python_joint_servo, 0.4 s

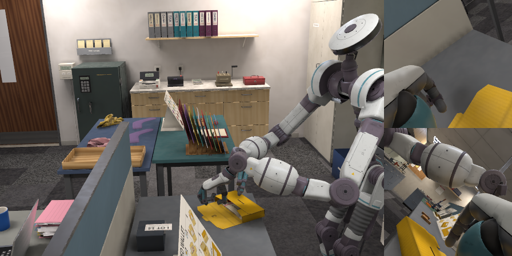R joints 36 35 -41 98 109 -37 -83, 621 16 871, 31 61 -73, 7 75 66, 16, tips 21 32 153, 23 84 155, 9 54 93. L joints 49 23 -33 90 26 -71 18, 791 120 870, 1 -1 -100, -97 24 -1, 22, tips 24 -29 134, 24 -89 138, 9 -54 89. Torso joints 532. Base. Camera 1187 1667 1714, -19 -94 -28, -98 20 -3
right.servo_j([0.632, 0.611, -0.723, 1.716, 1.903, -0.638, -1.449])
right.gripper.move(0.016)
right.move_thumb(0.021, 0.032, 0.153)
right.move_index(0.023, 0.084, 0.155)
right.move_middle(0.009, 0.054, 0.093)
left.servo_j([0.847, 0.393, -0.569, 1.574, 0.448, -1.247, 0.311])
left.gripper.move(0.022)
left.move_thumb(0.024, -0.029, 0.134)
left.move_index(0.024, -0.089, 0.138)
left.move_middle(0.009, -0.054, 0.089)
torso.move(0.532)
base.move(0.000, 0.000, 0.000)

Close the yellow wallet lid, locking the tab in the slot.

right.servo_j([0.624, 0.596, -0.719, 1.689, 1.915, -0.650, -1.479])
right.gripper.move(0.048)
right.move_thumb(0.023, 0.000, 0.153)
right.move_middle(0.009, 0.054, 0.092)
left.servo_j([0.851, 0.322, -0.560, 1.482, 0.260, -1.264, 0.500])
left.gripper.move(0.028)
left.move_thumb(0.024, -0.025, 0.133)
left.move_index(0.025, -0.092, 0.135)
left.move_middle(0.009, -0.054, 0.093)
torso.move(0.531)
